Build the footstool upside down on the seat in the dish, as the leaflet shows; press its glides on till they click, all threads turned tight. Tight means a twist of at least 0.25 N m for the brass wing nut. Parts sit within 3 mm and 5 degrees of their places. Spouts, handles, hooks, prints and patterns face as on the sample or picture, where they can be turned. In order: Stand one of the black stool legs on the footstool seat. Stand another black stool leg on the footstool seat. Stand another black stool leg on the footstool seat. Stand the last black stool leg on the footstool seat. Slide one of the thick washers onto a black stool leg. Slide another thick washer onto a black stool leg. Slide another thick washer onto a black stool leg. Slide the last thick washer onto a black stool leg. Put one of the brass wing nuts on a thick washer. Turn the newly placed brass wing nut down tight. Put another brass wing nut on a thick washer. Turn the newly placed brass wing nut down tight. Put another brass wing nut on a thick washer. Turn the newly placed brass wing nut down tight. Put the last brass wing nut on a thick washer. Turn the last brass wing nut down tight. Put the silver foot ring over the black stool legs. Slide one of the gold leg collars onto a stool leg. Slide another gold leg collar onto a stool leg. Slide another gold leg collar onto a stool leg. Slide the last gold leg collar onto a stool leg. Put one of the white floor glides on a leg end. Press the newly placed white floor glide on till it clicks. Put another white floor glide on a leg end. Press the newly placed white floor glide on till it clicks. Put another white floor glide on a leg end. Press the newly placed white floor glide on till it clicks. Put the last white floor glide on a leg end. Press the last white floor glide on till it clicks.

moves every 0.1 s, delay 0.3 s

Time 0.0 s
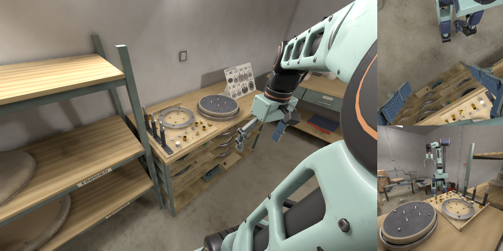C537 R560589340501600499405500468138e531502259

hold
B501499500
B502497501
B504494503
B507491505
B510487506
B511485507
B513482508
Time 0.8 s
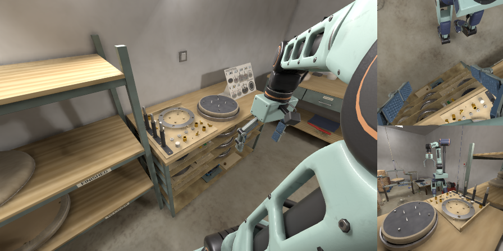C537 R560589340501600499405500468138e531502259

B515479509
B518476510
B520474512
B521473513
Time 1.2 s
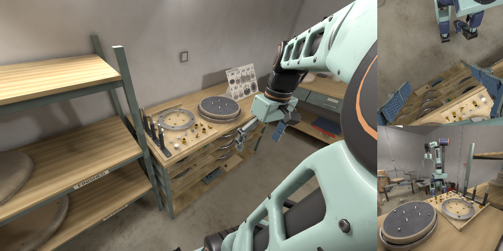C537 R560589340501600500405500468138e531502259

B522470514
B523469514
B525467515
B527465516
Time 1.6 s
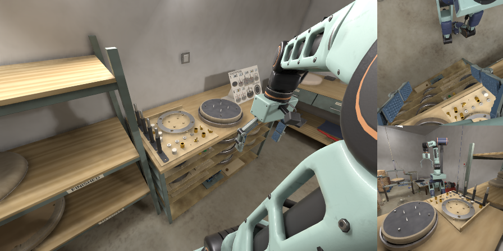C537 R561588340501600500405500468138e531502259

B528464517
B528463517
B529462517
B529461518
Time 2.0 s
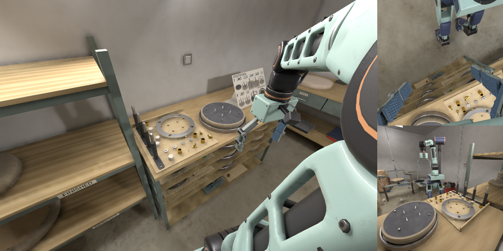C537 R560589340501600499405500468138e531502259

B530460518
B529461518
B530461518
B530461518
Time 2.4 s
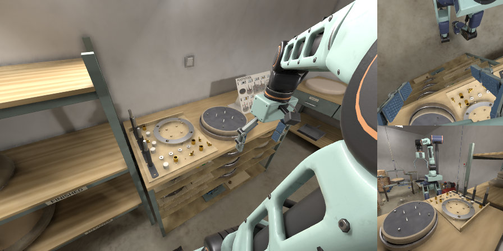C537 R560588340501600500405500468138e533502261

B529462517
B528462517
B527464517
B526465516
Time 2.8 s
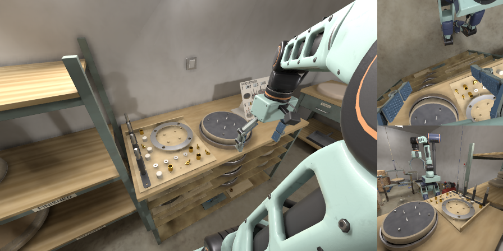C537 R560589340501600499405500468138e532502261

B525467515
B524469514
B523470514
B520473513
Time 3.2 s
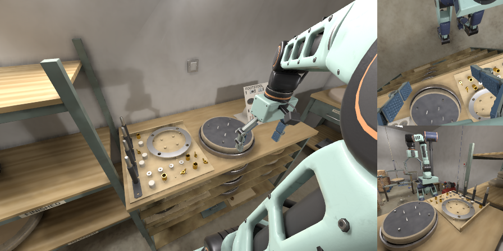C537 R560589340501600499405500468138e531502259

B519475512
B517477510
B515479509
B513483508
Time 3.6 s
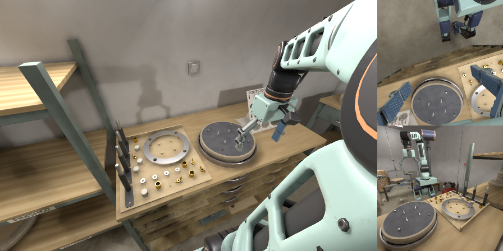C537 R560589340501600499405500468138e531502259

B511485507
B509488505
B507491504
B504495503
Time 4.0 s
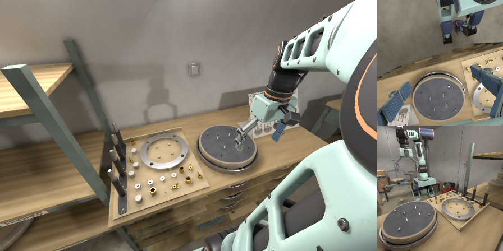C537 R560589340500600499405500468138e531502259

B502497501
hold
hold
hold
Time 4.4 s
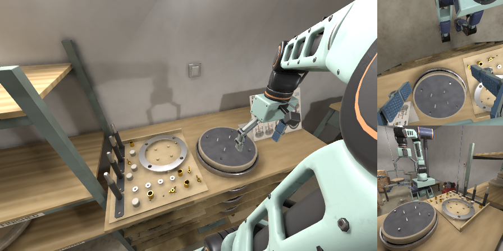C537 R560589340500600499405500468138e531502259

R490500504500500500460
R479501510500500500460
R465503515500500500460
R455504518500500500460
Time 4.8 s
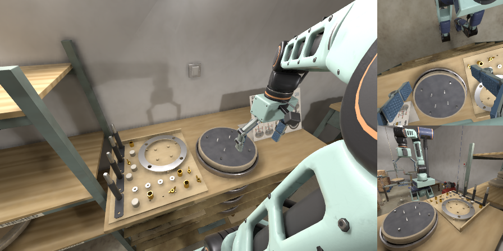C537 R560589340500600499405500468138e531502259

R447505517500500500460
R443505514500500500460
R440506510500500501460
R439506506500500501468
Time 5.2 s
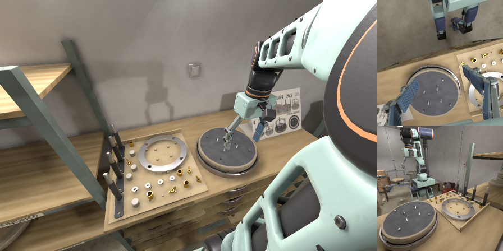C537 R549589345501600499405500468109e530502262

R439506500
R439506496
R441506492
R441507489
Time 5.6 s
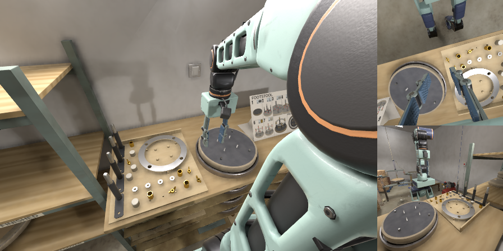C537 R524592351501600499405501468051e527502266

R440509486
R441510484
R443511483
R443511482
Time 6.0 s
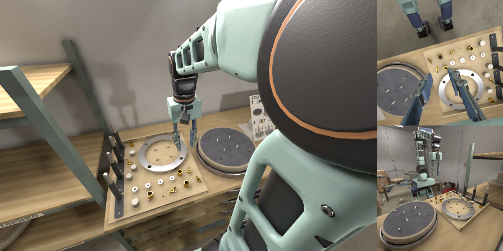C537 R495595348502600499405501468041e524502269

R442511481
R443511483
R443512484
R442512486
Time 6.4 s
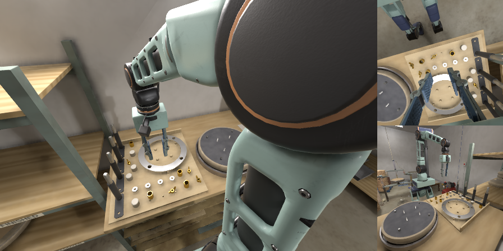C537 R472599342502600499405501468041e518502273

R445511490
R451509493
R459508496
R468507498
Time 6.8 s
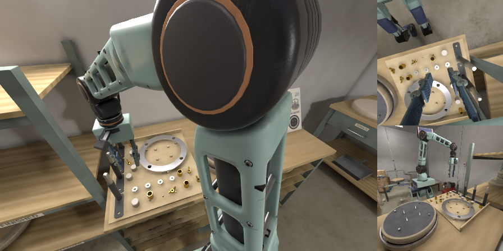C537 R447604334501600499405501468041e507505281

R479505500
R488503500
R495501500
hold
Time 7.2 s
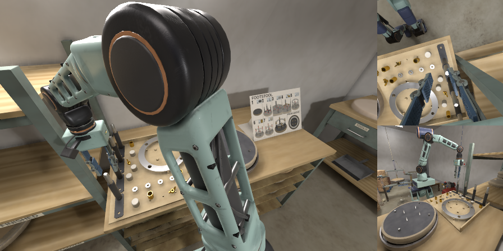C537 R427608331502600499405501468041e495509287

hold
hold
R499508502501499501500
R499518504
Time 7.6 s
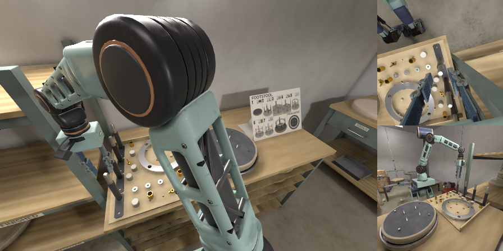C537 R422610331501600499405501468041e493510288

R499528503
R499534502
R500537501501500500500e487507504
R500533501
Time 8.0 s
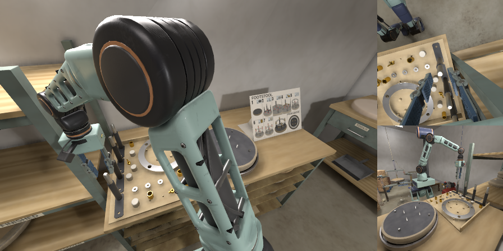C537 R422612332500600500405500467041e492511289

R500526499
R501520500
R500514500
R500508500
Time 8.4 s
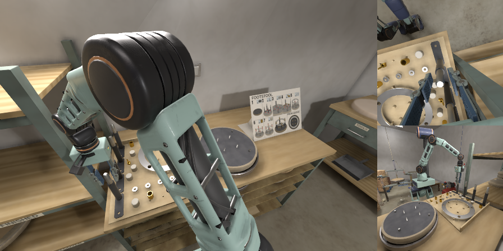C537 R422628332500600501405500467041e487514292

R500504500
hold
hold
R500500500500500500460
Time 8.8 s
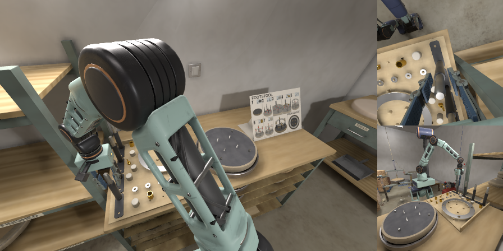C537 R422634332500600501405500467041e485515293

hold
hold
hold
hold
